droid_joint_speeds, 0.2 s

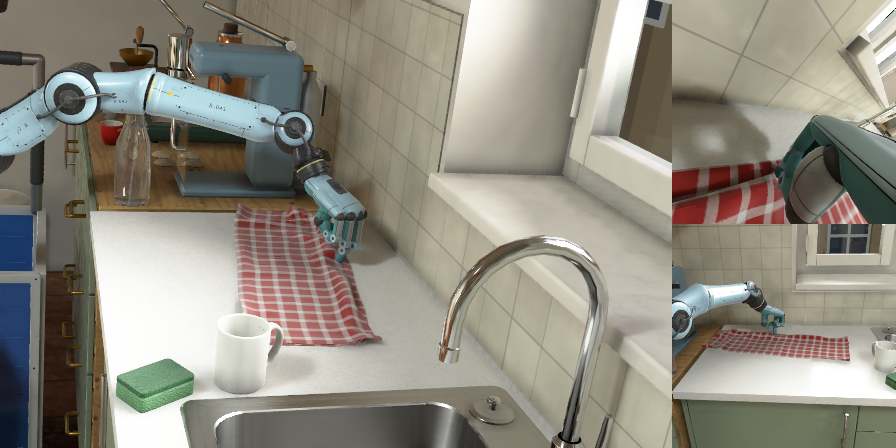R joints -71 39 4 56 -28 49 38, 601 848 19, 10 -3 -99, 72 69 5, 0, tips 25 52 96, 20 57 148, 7 52 88, -12 48 79, -26 46 71. Camera 2249 284 711, -89 30 -34, 28 95 11

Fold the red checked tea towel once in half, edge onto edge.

[-0.02, 0.07, -0.09, -0.16, 0.06, 0.16, -0.09, 1.00, 0.000, 0.000, 0.000, 0.000, 0.000, 0.000, 0.000, 0.000, 0.000, 0.000, 0.000, 0.000, 0.000, 0.000, 0.000]
